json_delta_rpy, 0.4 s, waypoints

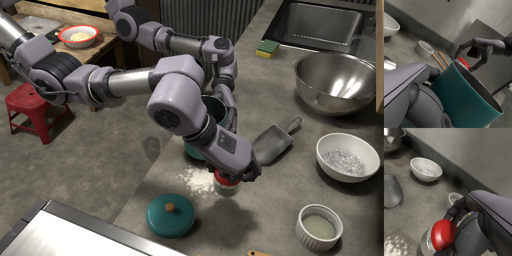R 700 -220 134, -5 15 -99, 98 19 -2, 53, tips 14 13 125, 23 80 125, 5 82 125, -12 43 56, -28 40 50. L 588 -68 97, -38 -88 -27, -92 38 8, 96, tips 15 9 124, 26 -108 122, 5 -106 125, -16 -106 122, -40 -102 103. Base. Camera 801 -659 650, -29 69 -67, 92 39 0

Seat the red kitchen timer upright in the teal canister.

{"right": {"position": {"x": -17.7, "y": 90.9, "z": 36.2}, "rotation": {"roll": 26.4, "pitch": 5.5, "yaw": 4.4}, "grip": 0.41, "thumb": {"thumb_x": 7.0, "thumb_y": 47.0, "thumb_z": -16.0}, "index": {"index_x": -1.9, "index_y": -27.4, "index_z": -6.1}, "middle": {"middle_x": 0.0, "middle_y": -23.5, "middle_z": -6.4}, "ring": {"ring_x": 0.1, "ring_y": 0.0, "ring_z": -0.1}, "little": {"little_x": 0.2, "little_y": 0.1, "little_z": -0.1}}, "left": {"position": {"x": 13.3, "y": 109.6, "z": 36.2}, "rotation": {"roll": 26.2, "pitch": 9.9, "yaw": 0.6}, "grip": 0.89, "thumb": {"thumb_x": 2.8, "thumb_y": -49.9, "thumb_z": 0.0}, "index": {"index_x": 3.0, "index_y": 17.0, "index_z": 4.0}, "middle": {"middle_x": 0.0, "middle_y": 24.1, "middle_z": 0.0}, "ring": {"ring_x": -2.0, "ring_y": 10.0, "ring_z": 2.0}, "little": {"little_x": -0.6, "little_y": 0.4, "little_z": 0.0}}}
